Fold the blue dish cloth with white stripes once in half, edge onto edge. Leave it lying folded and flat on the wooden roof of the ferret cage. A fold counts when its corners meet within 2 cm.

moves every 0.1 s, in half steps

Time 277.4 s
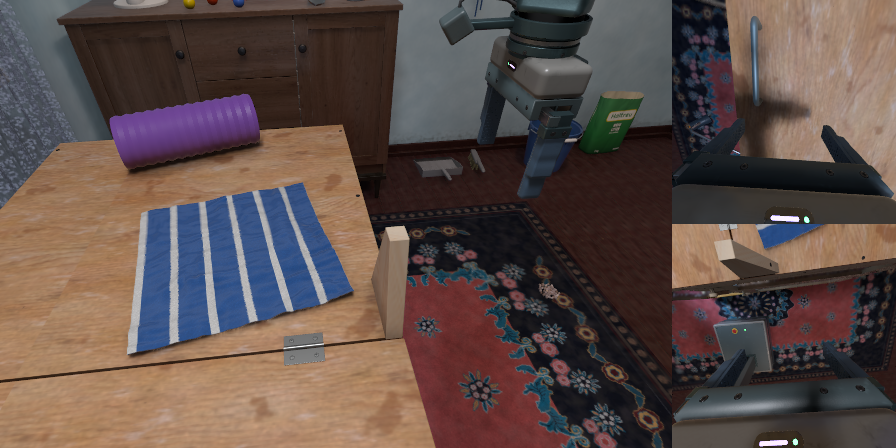C540 R549561350500600500491500600110e602469413 L472589184500600500491500600110e556569192

R503500498 L502502499
R500500500
R492498506500500503500
R475496514501500507500 L502500499
R455492527501500514500
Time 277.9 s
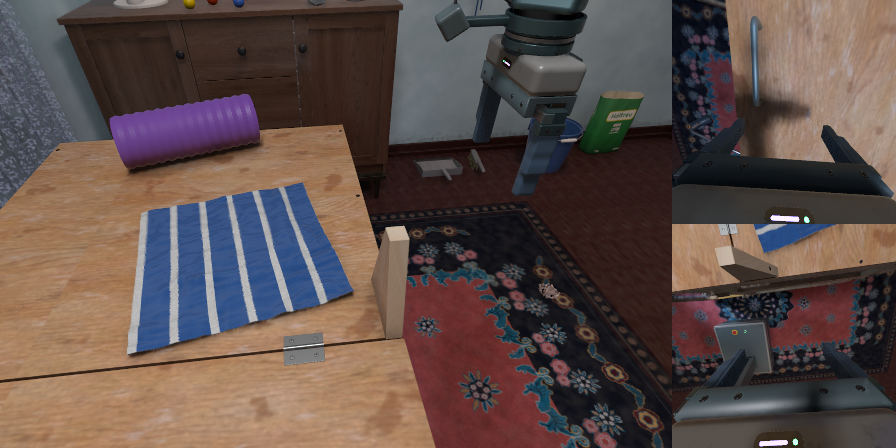C540 R547560351498600500491500600110e602470413 L472589184500600500491500600110e556568192

R434486542503500520500
R413478558503500526500
R397472576505500529500
R385466593506502533500
R380464612509504534500
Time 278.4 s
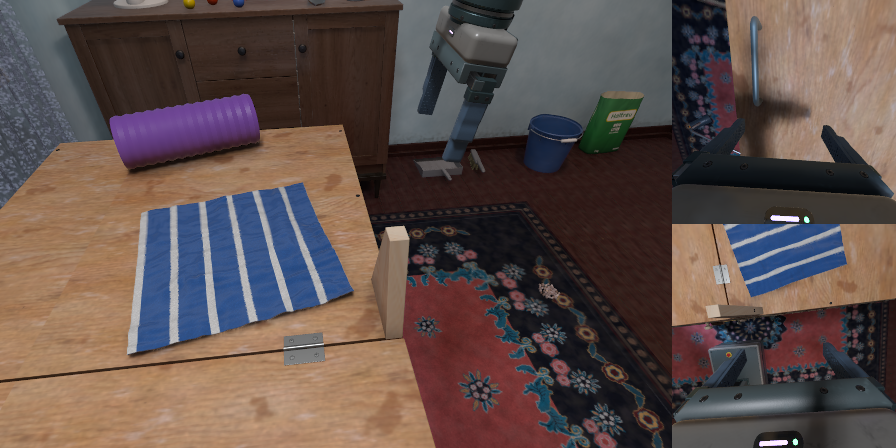C540 R528555364481598502492496600110e607481417 L472589184500600500491500600110e556568192

R381462627510508535500
R385466641510510533500e511626514
R392474651511512530500e499640506
R401486656511514524500e489640496
R413500655509516518500
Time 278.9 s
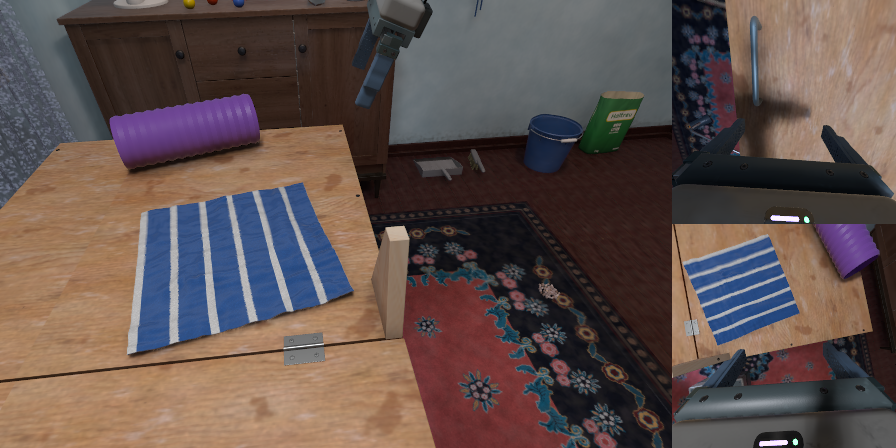C540 R507550388464593509499490600110e610507420 L472589185500600500491500600110e556569192

R425520645509516511500
R436540632505516503500
R443560608503512498500
R447576585498510491500
R449588555495506487500
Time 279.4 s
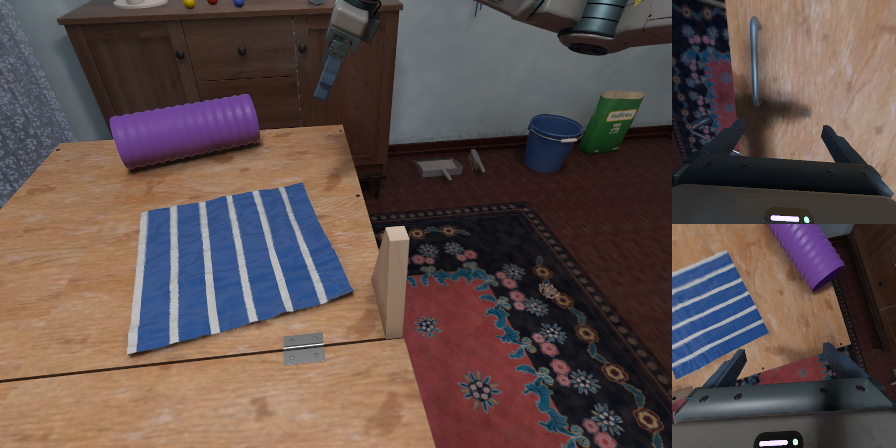C540 R493557413462591514508488599110e600535413 L472589185500600500491500600110e556568192

R451594528494502482500
R453594501491496479500
R457590481490492477500
R459584464490490477500
R463574453490488477500
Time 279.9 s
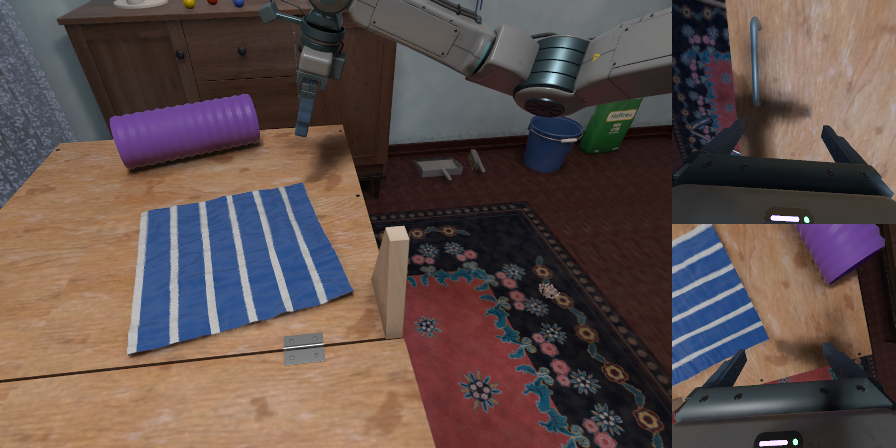C540 R484575415475596507505494600110e582553398 L472589184500600500491500600110e556568192

R466562447490488480500
R471548449492488483500
R477536454493490488500
R484526464495492491500
R491516476
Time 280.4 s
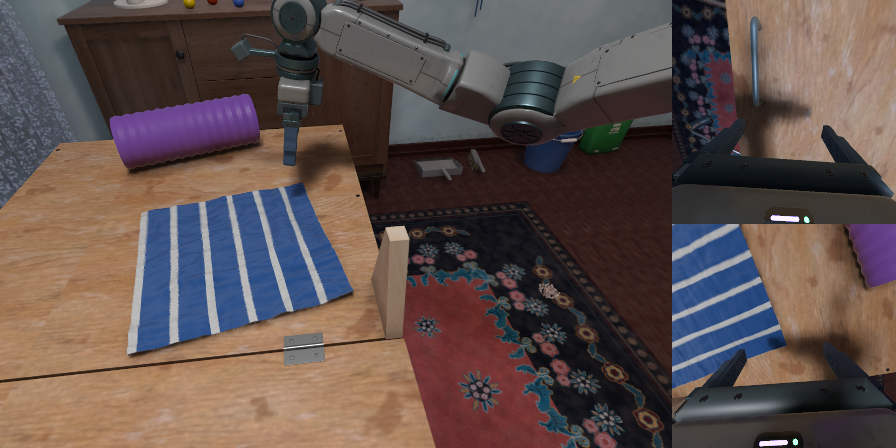C540 R477584406486599500497499600110e570558386 L472589184500600500491500600110e556569192

hold
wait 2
R503500498500500500500
hold
R503504498500500500460
R503514498500500500460
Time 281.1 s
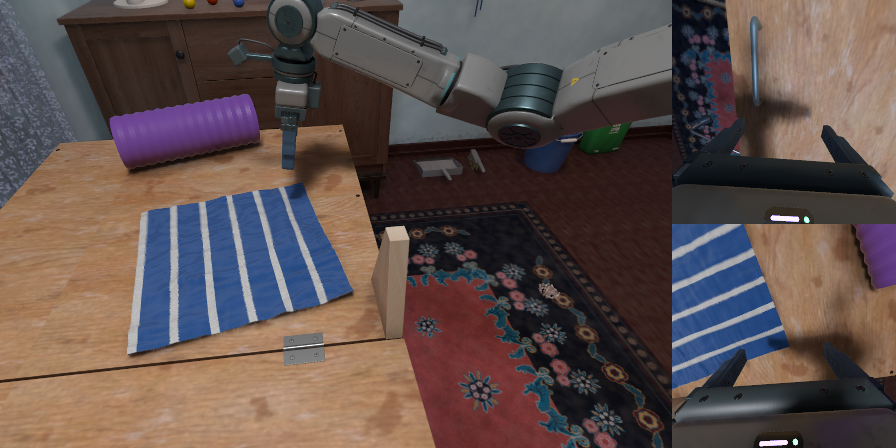C540 R477586405487599499496500600110e569559385 L472589184500600500491500600110e556569192

R503526498500500500460
R503540498
R503546498500500500460
R502552496500500500460
R503552495500500500464
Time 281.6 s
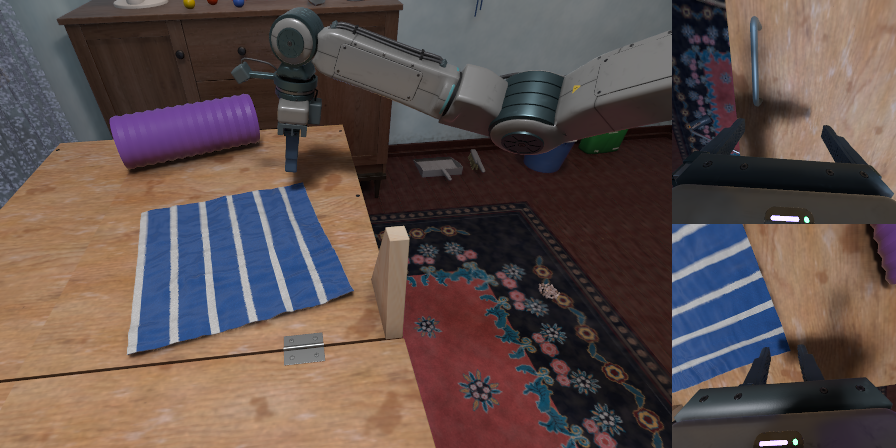C540 R477594405487599499496500600028e570561384 L472589184500600500491500600110e556569192

R503554495
R503550498
R503548498
R504546499
R503542498
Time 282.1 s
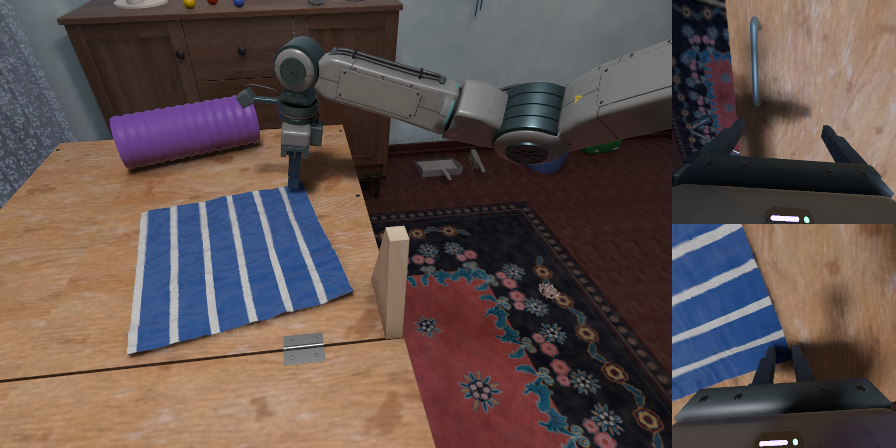C540 R477602404487599499496500600023e571564382 L472589184500600500491500600110e556569192

R503534498
hold
hold
hold
R502508499
hold
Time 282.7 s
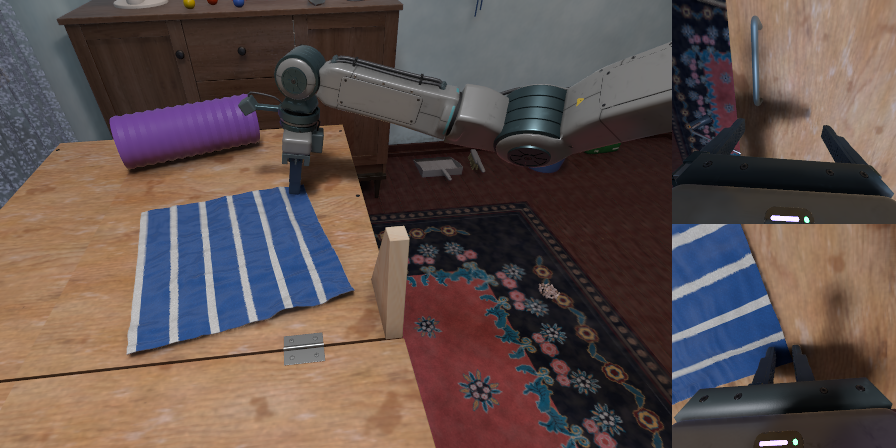C540 R477606404487599499496500600023e571565381 L472589184500600500491500600110e556568192

hold
R502508499500500500497
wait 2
R502508499500500500496
R502508499502500499508
R502508499502500499497
hold
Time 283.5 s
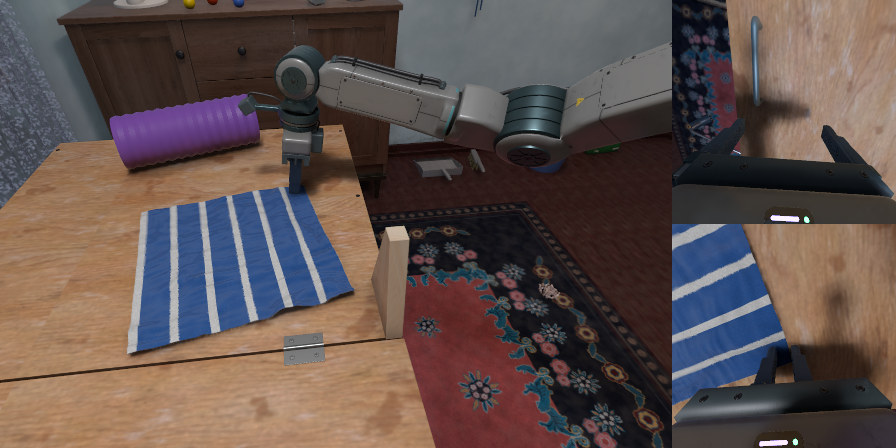C540 R477606404487599499496500600021e571565381 L472589184500600500491500600110e556568192

hold
L502502499
hold
R502508499500500500508
hold
R502508499500500500508
hold
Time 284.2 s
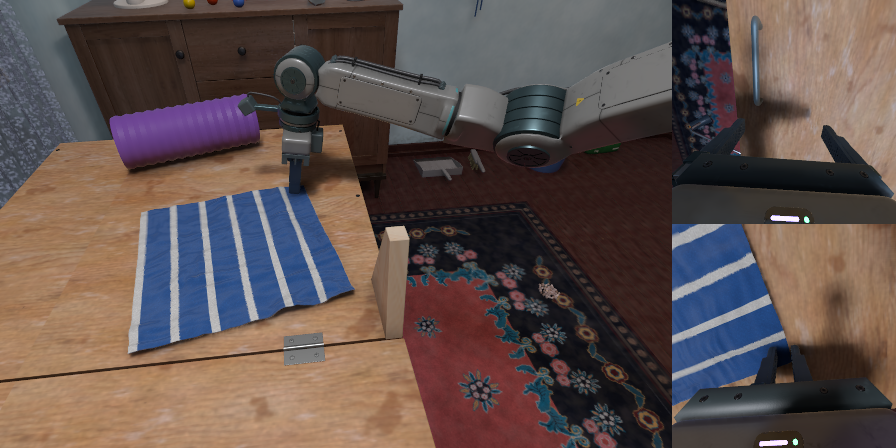C540 R477606404487599499496500600019e571565381 L472589184500600500491500600110e556569192

hold
hold
R502508499501500502497
hold
R503508500500500500497
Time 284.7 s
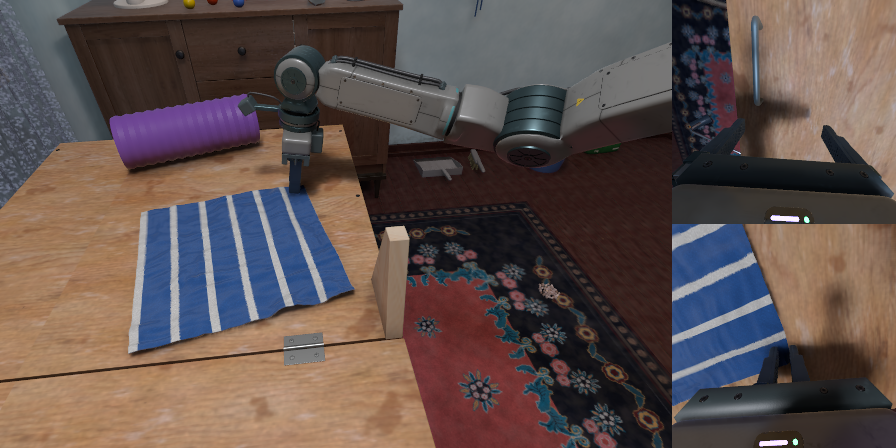C540 R477606404487599499496500600015e571565381 L472589184500600500491500600110e556569192

hold
R503508500500500500497
hold
R503508500500500500497
hold
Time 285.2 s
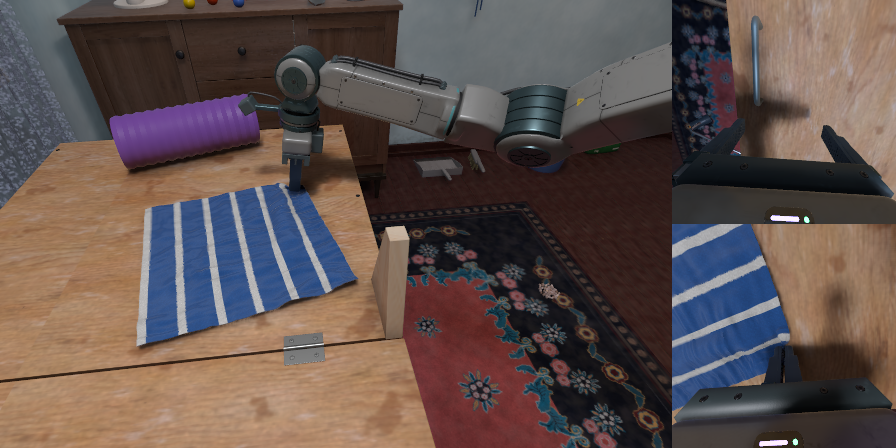C540 R477606404487599499496500600002e572565381 L472589184500600500491500600110e556569192

hold
hold
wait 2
R502502503
R505494509
R507480522
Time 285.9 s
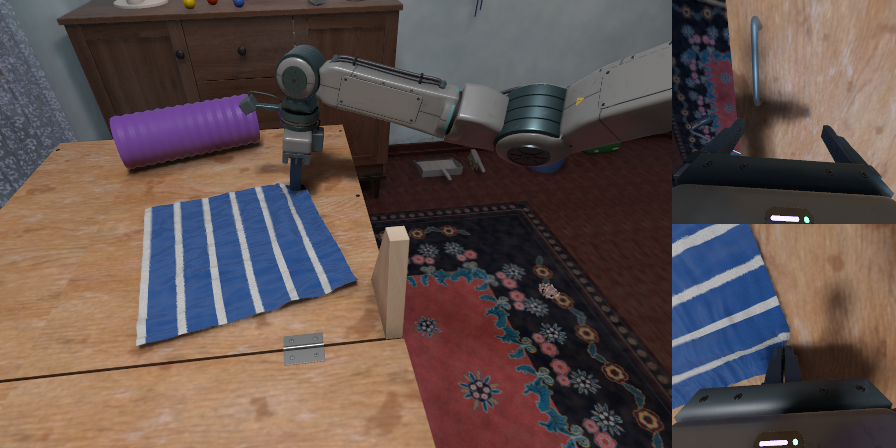C540 R478606405487599499496501600002e572565382 L472589184500600500491500600110e556569192

R511466530
R511460530
R510466523
R507478512
hold
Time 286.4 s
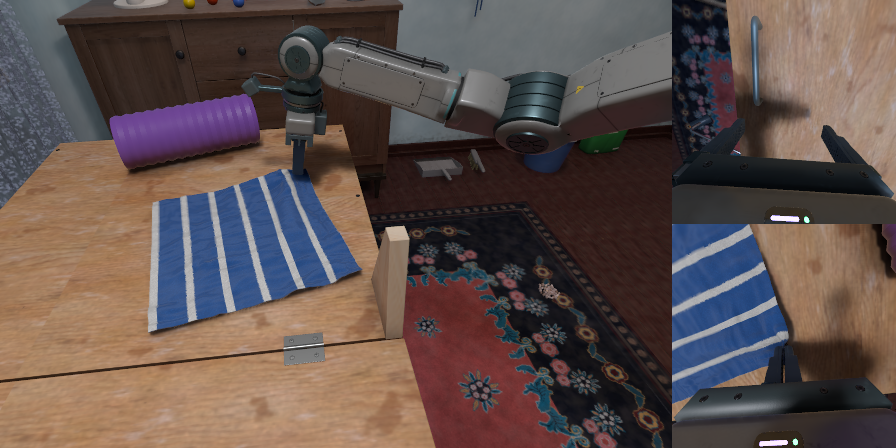C540 R479600410487599499496501600002e572562385 L472589184500600500491500600110e556569192

hold
hold
hold
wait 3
R505500496
hold
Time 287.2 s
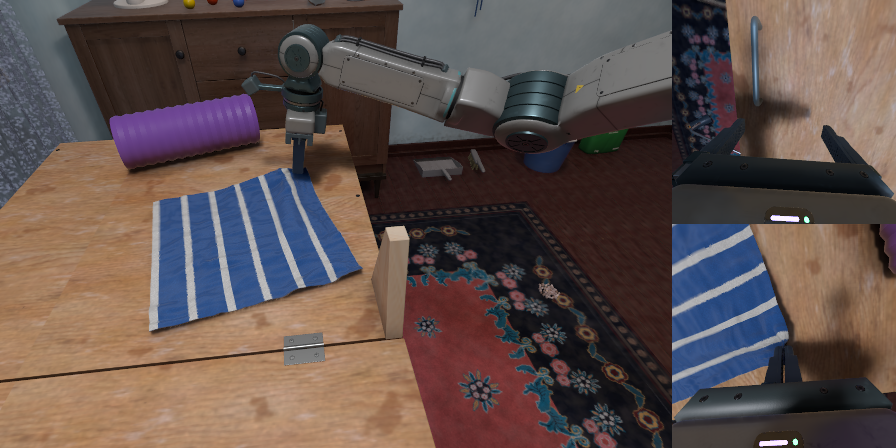C540 R479599410487599499496501600002e572561385 L472589184500600500491500600110e556569192

hold
hold
hold
R505488493501496502500
R509472485501494502500
R517444469500488503500
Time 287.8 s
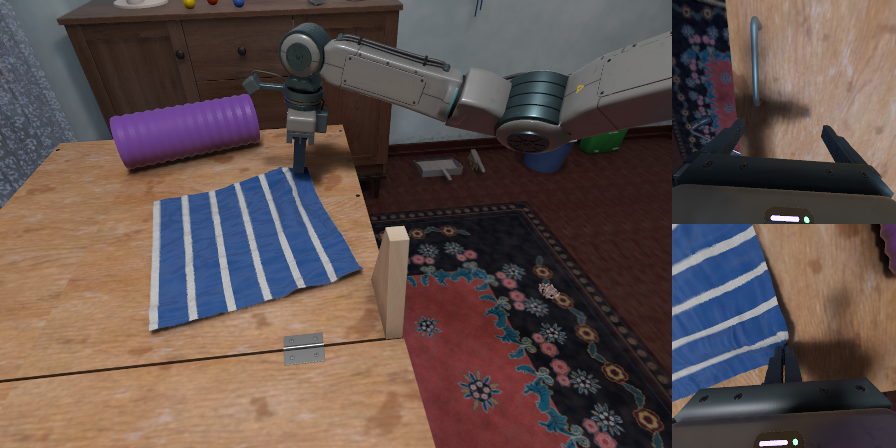C540 R479598409487599499494500600002e573561386 L472589184500600500491500600110e556569192

R523418452500482503500
R531400433498476504500
R537398418498472504500
R546416400498472504500
R554444384498470504500
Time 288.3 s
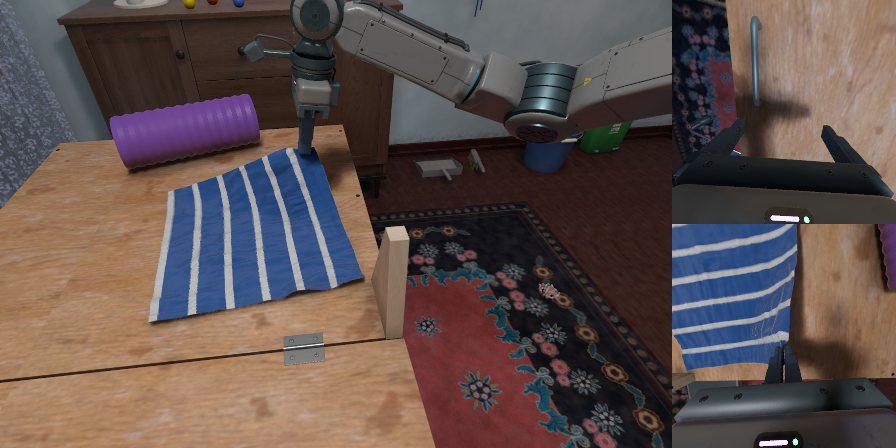C540 R485581397484599496480500598002e578560390 L472589184500600500491500600110e556569192

R562482375500470500500
R565516373502470499500
R563548377500470497500
R556572383500470497500
R537584392500470497500
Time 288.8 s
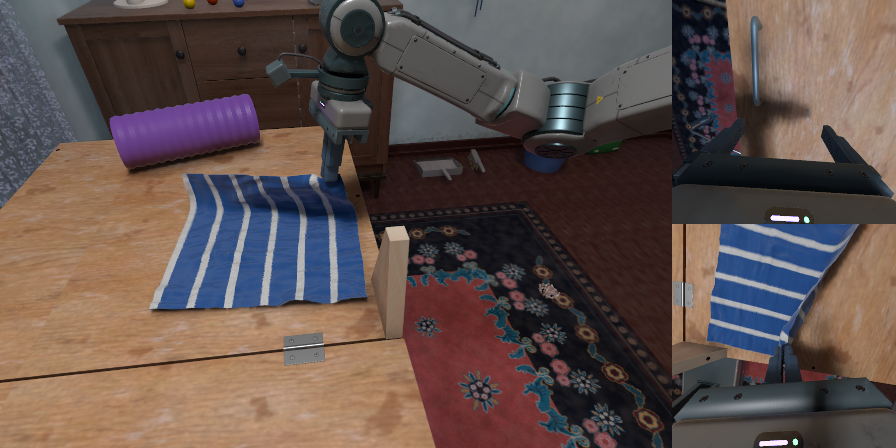C540 R496583374485599494461499592002e586568389 L472589184500600500491500600110e556569192

R518586402500472497500
R502570422500478497500
R493552442502484499500
R493530465502490499500
hold
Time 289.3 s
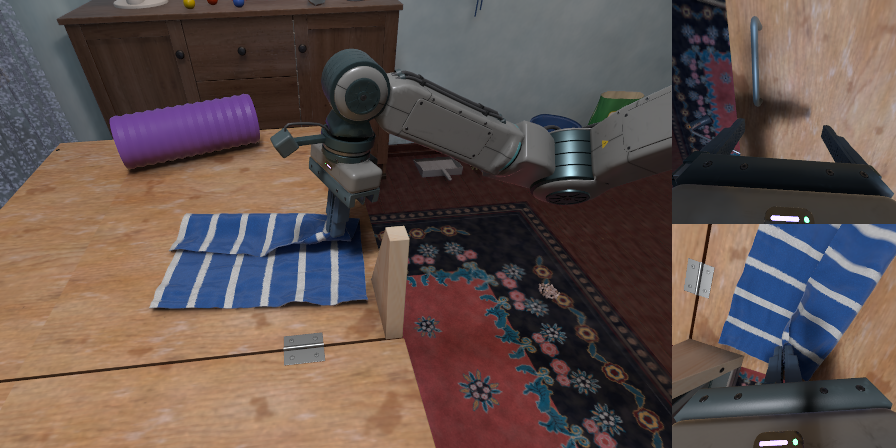C540 R497596359488599493448499585002e586580376 L472589184500600500491500600110e556569192

hold
hold
hold
hold
R504500492494504499500
R508500484490510497500
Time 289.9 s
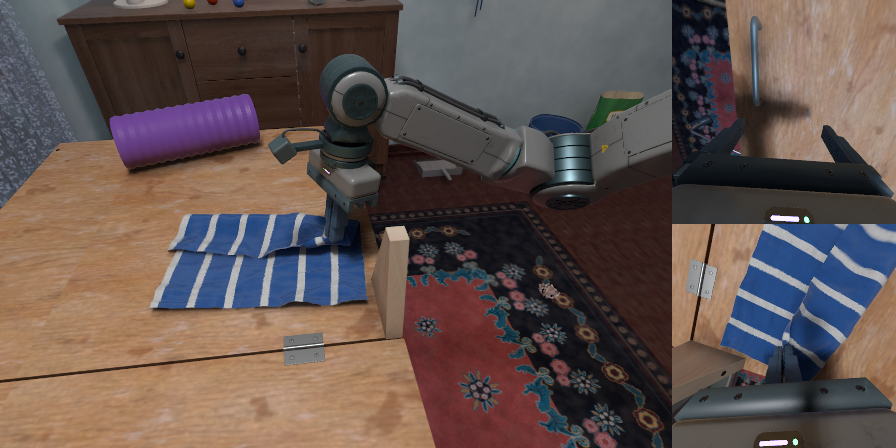C540 R497597358488599493447500585002e586580375 L472589184500600500491500600110e556569192

R512500470482518494500
R517500456474524490500
R519500450470530488500
R519500447469530486500
R515500455473526485500
